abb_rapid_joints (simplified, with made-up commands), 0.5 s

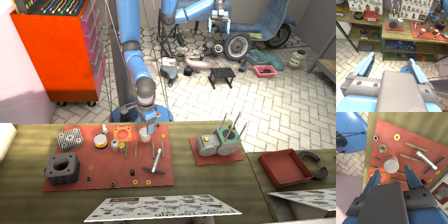R joints 48 -3 104 0 -101 -107, 305 -464 105, 0 0 -100, 85 -52 0, 68. L joints 30 -6 126 63 -111 -68, 407 190 307, 33 -77 -54, -92 -39 0, 94. Torso joints 804. Base. Camera 587 -961 803, -24 65 -72, 90 43 8
T_ROB_R: MoveAbsJ [48.0,-3.3,104.2,0.2,-101.1,-106.6], v10, fine, tool0;
T_ROB_R: g_MoveTo 67.6;
T_ROB_L: MoveAbsJ [29.9,-6.0,125.7,63.1,-110.8,-67.5], v10, fine, tool0;
T_ROB_L: g_MoveTo 94.0;
Set_torso [804.2];
Set_base [0.0,0.0,0.0];

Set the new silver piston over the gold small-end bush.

T_ROB_R: MoveAbsJ [48.4,-4.0,103.0,0.0,-98.9,-108.0], v30, fine, tool0;
